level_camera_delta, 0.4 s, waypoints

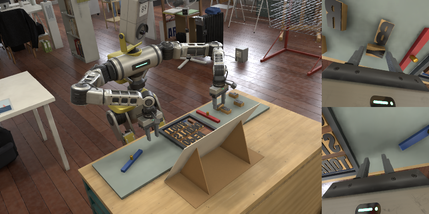R -123 843 1156, 0 100 1, -80 0 -61, 36. L 242 862 1434, 0 100 0, -73 0 -69, 64. Base. Camera 904, -5 51 86, 100 10 0

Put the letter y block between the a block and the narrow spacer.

R500498500500499500500 L500496500501501500479 B500500499
